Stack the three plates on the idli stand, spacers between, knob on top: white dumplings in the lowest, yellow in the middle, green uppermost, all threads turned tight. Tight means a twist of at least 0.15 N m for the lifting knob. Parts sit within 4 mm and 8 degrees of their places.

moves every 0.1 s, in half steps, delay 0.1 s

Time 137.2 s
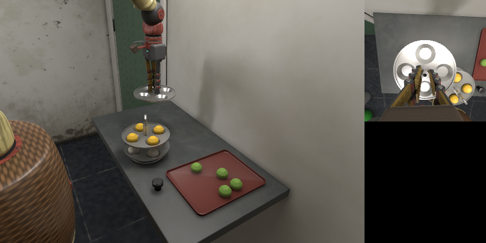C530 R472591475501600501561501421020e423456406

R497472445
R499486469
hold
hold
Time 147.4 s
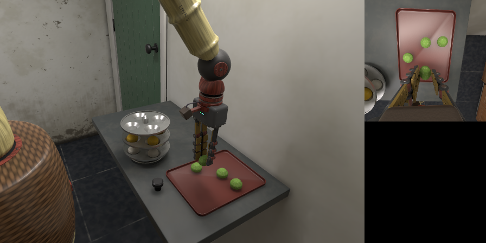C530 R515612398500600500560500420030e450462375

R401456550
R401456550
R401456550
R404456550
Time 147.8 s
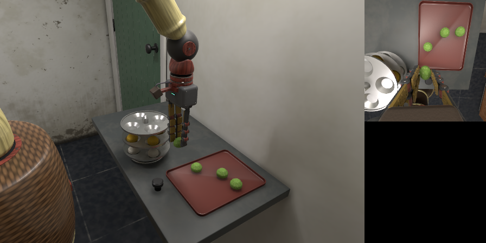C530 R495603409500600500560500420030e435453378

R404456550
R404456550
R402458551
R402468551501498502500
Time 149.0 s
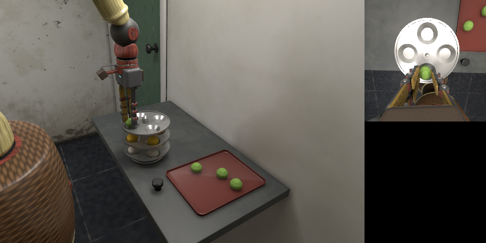C530 R458602429500600500560500420030e416447384

hold
hold
R502498496
hold
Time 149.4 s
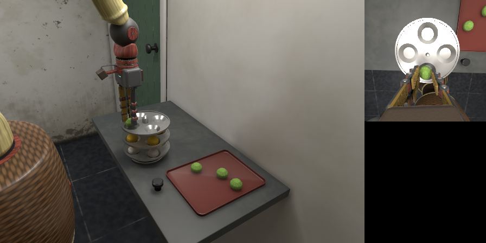C530 R458602429500600500560500420030e416448384

hold
hold
R501500494
R502504492
R502506492
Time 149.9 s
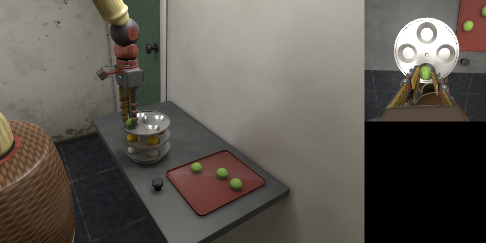C530 R458603428500600500560500420030e416448384

R501506494500500500514
R501502497
hold
hold
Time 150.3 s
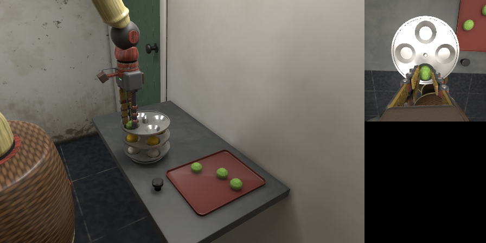C530 R459604428500600500560500420030e417448385

hold
hold
hold
hold
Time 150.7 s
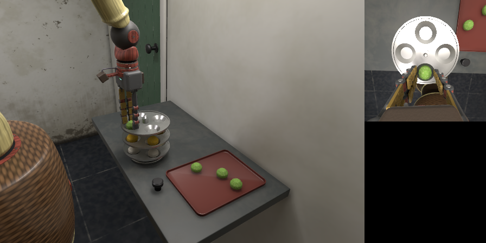C530 R459604428500600500560500420045e417448385

R499494498
R501472497
R505448497500498500504
R521424491502494499500
R540418485500488500500
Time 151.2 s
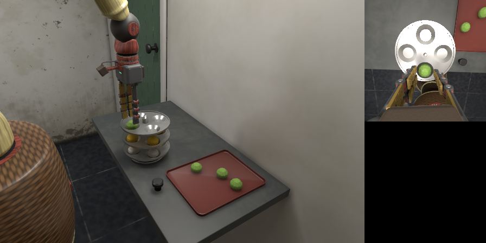C530 R460595427500600500562500421045e413444380

R572446478500484500500
R594488475498484501500
R603528474498484501500
R602548473500484500500
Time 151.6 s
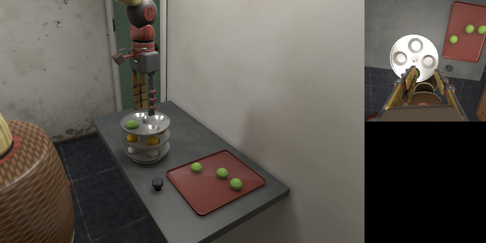C530 R477590423499600500570501429049e420445379

R596556471499484498500
R594556471499484498500
R594556471501484497500
R595556473501484497500
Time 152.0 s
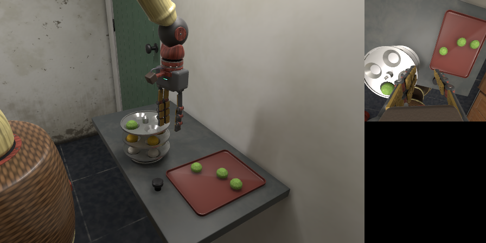C530 R497602418499600500578501438049e437455382

R596556474501484497500
R596558474499484498500
R595558473501484497500
R593558474501484497500
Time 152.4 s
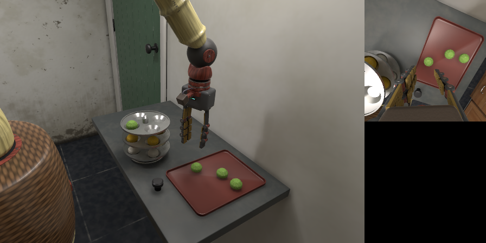C530 R517614412499600500585501447049e453467383

R591558475501484497500
R585558476501484497500
R567552482501484497500
R544542487501484497500
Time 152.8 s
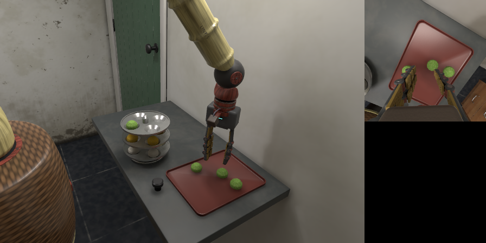C530 R535626408498600501590502457049e467480382

R520522494
R505506497
hold
R497498499499500498500
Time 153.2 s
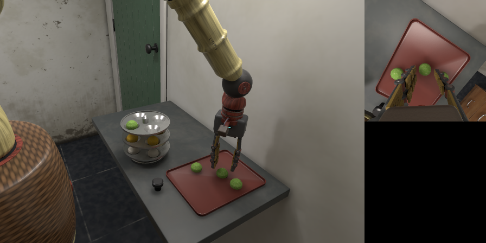C530 R538630407500600501592501461049e469483382

hold
hold
hold
hold
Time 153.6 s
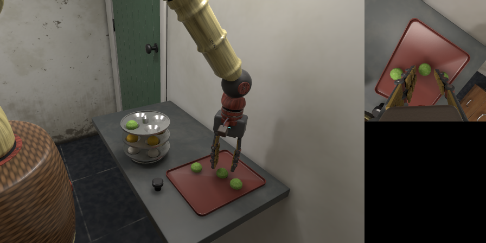C530 R538630407500600500592500461049e469483382

R496496501
R494494502
hold
hold
hold
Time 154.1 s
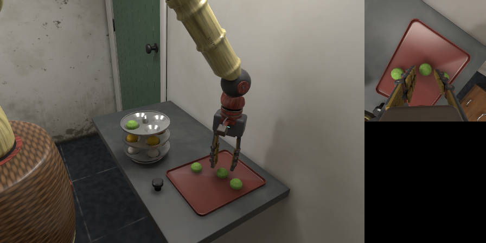C530 R537629407500600500592500461049e469483382

R497514499
R497530499
R494534499
R498520501500500500480
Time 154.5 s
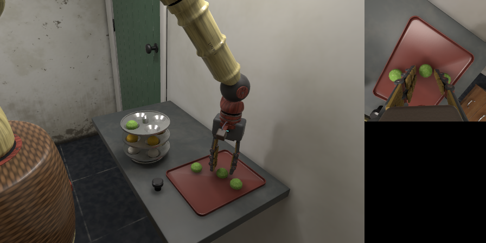C530 R537635407500600500592500461049e471487383

R497508499
R497500499
R497498499
hold
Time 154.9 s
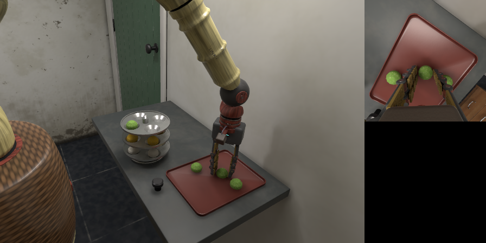C530 R537636407499600500592501461038e471488383

hold
hold
hold
hold
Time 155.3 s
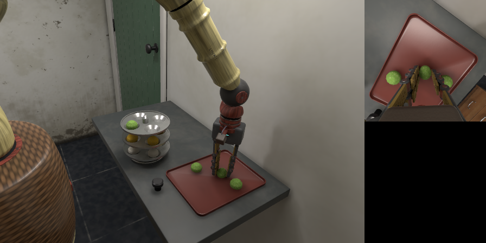C530 R537636407499600500592501461032e471488383

hold
R496472501
R489446505500500500497
R466428521
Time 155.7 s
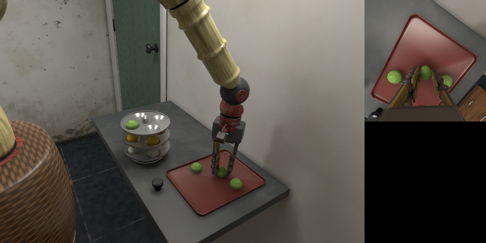C530 R537632408500600500592501461031e469484383

R435430536
R417432548
R415434552
R415436552500500500500
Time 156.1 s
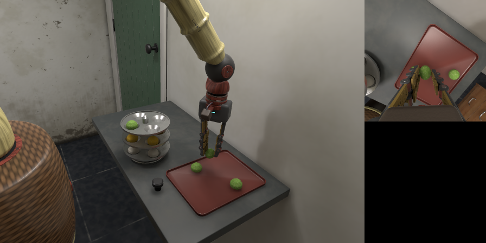C530 R522618416500600500592500461030e457471386

R415438552
R414438551
R414438551
R415438552
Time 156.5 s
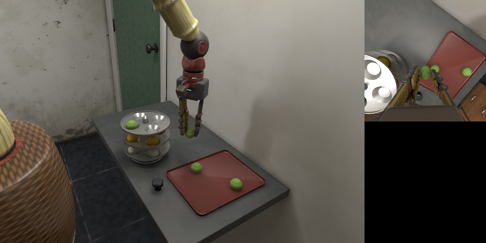C530 R507607426501600500592499461030e446462388

R412440552
R410446553
R412458552
R428494543
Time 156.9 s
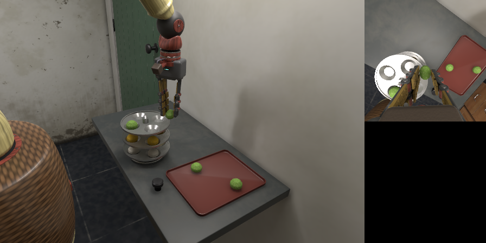C530 R486595439501600500592499461030e428452389

R448530530
R474544515
R493534504
R499514498
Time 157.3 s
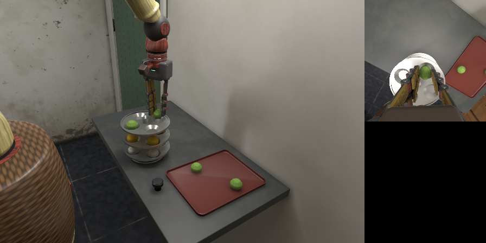C530 R480602443500600499592500461030e428455394

hold
hold
hold
hold
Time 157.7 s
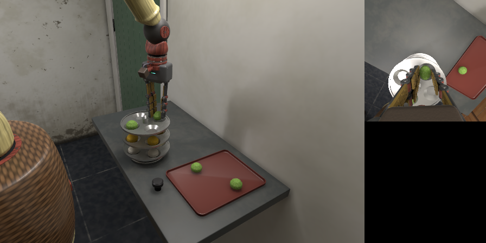C530 R479603443500600500592500461030e428455394

hold
R502498496
R504498495
hold
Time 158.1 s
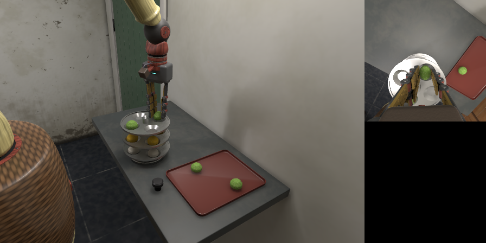C530 R480603443500600500592500461030e429455394

hold
hold
R499502496
R500506493500500500515
hold
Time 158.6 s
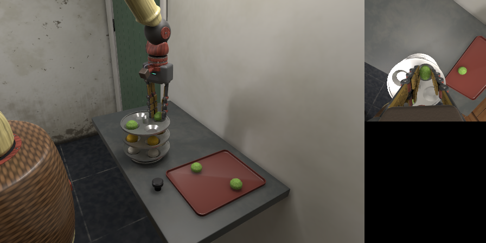C530 R480604443500600500592500461030e429456394

R501500494
hold
hold
hold
